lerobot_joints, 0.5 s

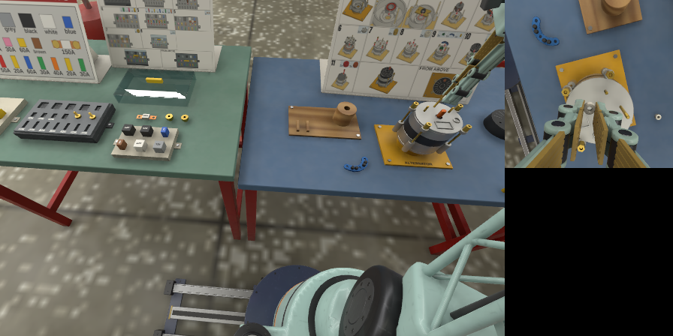R joints 28 17 116 -1 48 85, 564 -284 1042, -1 0 -100, 92 -39 -1, 15. Torso joints 28. Base. Camera 48 215 1443, 53 3 -85, 7 -100 0
{"j1.pos": 27.8, "j2.pos": 16.8, "j3.pos": 115.7, "j4.pos": -0.6, "j5.pos": 48.0, "j6.pos": 85.4, "grip.pos": 8, "t1.pos": 28.1, "forward.pos": 0.0, "left.pos": 0.0, "turn_left.pos": 0.0}

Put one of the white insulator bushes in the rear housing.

{"j1.pos": 26.4, "j2.pos": 20.8, "j3.pos": 114.8, "j4.pos": -0.2, "j5.pos": 44.5, "j6.pos": 64.9, "grip.pos": 4, "t1.pos": 28.1, "forward.pos": 0.0, "left.pos": -0.1, "turn_left.pos": 0.0}
